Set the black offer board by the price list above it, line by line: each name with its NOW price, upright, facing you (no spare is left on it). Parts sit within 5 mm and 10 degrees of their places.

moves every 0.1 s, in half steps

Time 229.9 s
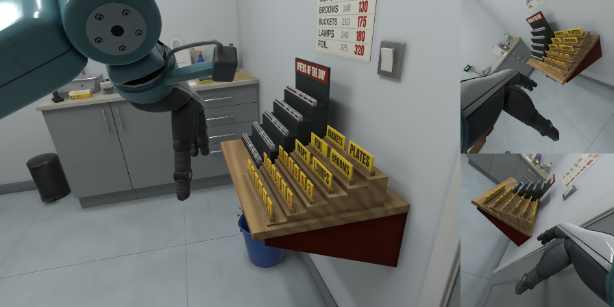C525 R587550332500600500508500600096t515488623i521606624m504606625e611554264 L483542337500600500491500400096t515512623i521394624m504394625e413516293

hold
R500494500 L500494500
R500482500e501482499 L500482500e507500496
R500466500e502464496 L500466500e513494493
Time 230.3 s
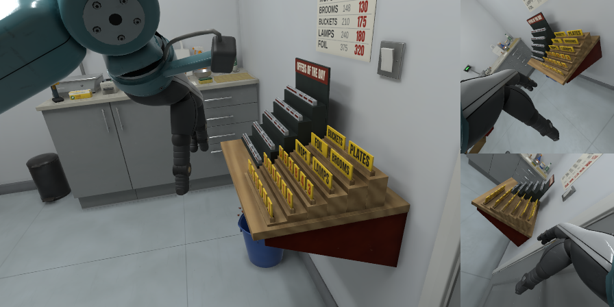C525 R587548332500600500508500600096t515488623i521606624m504606625e611552264 L483539338500600500491500400096t515512623i521394624m504394625e414515293

R501452499e500452497 L501454499e514482495
R500446497e498450504 L500444497e514476497
R499450501e500452503 L500450500e511474497
R499458501e501454499 L499458501e509472495
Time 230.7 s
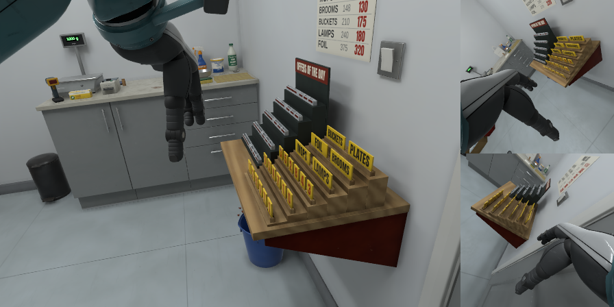C525 R587537332500600500508500600096t515488623i521606624m504606625e611542265 L483528337500600500491500400096t515512623i521394624m504394625e417511292

R500460500e502456496 L500460500e509472495
R500458500e500456497 L500458500e510472496
R500458500e500456497 L500458500e510474496
R500464500e500460492 L501464501e510478493
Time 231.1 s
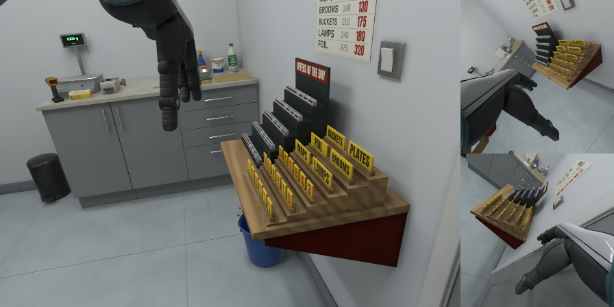C525 R587528332500600500508500600096t515488623i521606624m504606625e611532264 L483519337500600500491500400096t515512623i521394624m504394625e419505291

R500480500e500470489 L501480501e510488490
L500494500e507502493
hold
hold
